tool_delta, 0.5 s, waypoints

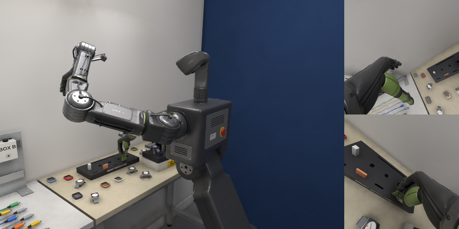R -265 580 1399, 0 100 2, -77 -1 63, 1, tips 15 38 124, 24 53 125, 6 54 125, -10 43 56, -22 42 50. L -424 195 1145, 0 100 0, 80 0 -60, 96, tips 15 12 123, 21 -106 124, 4 -106 125, -13 -107 122, -28 -104 102. Base. Camera 657, 1 23 97, 100 -3 0

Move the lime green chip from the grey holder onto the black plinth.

R500501510498500503499t501509497i499495498m500497498r500499500l501499501 L500500500 B500501500
